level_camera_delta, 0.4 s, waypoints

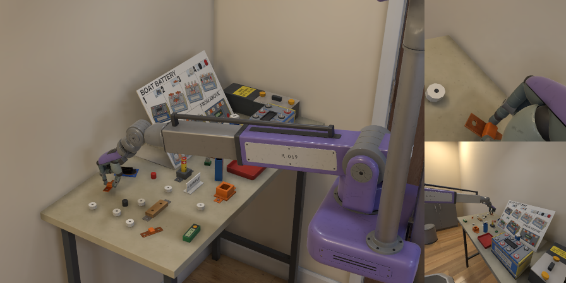R -324 1198 1789, 0 100 0, -92 0 38, 0, tips 15 33 122, 16 63 122, 7 32 74, -8 28 67, -17 30 58. Base. Camera 1245, 0 50 86, 100 0 0

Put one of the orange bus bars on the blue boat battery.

R536463521500501500501t502515495i502487497m500500497r500500498l500501499 B500500500
